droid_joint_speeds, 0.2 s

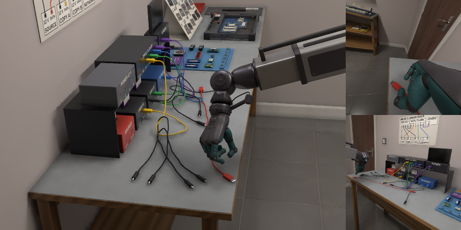R joints -18 73 94 42 -73 -60, 519 295 48, -36 7 -93, 29 96 -4, 9, tips 18 28 104, 18 68 105, 7 36 86, -9 31 78, -18 32 70. Torso joints 697. Base. Camera 180 1363 777, 38 -80 -46, -91 -41 -4

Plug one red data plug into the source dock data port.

[0.00, -0.11, 0.033, -0.01, -0.02, -0.23, 0.90, 0.000, 0.000, 0.000, 0.000, 0.000, 0.000, 0.000, 0.000, 0.000, 0.000, 0.000, 0.000, 0.000, 0.000, 0.000, 0.000, 0.000, 0.000, 0.00]
